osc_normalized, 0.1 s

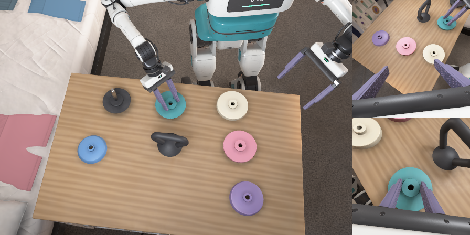R 371 -334 33, 43 30 -85, 57 -82 0, 50. L 465 89 241, 25 -52 -82, -90 -44 0, 128. Camera 920 -370 1229, -37 4 -93, 11 99 0

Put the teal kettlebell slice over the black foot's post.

[0.000, 0.000, 0.000, -0.003, -0.003, 0.000, 0.37, 0.000, 0.000, 0.000, 0.000, 0.000, 0.000, -1.00]
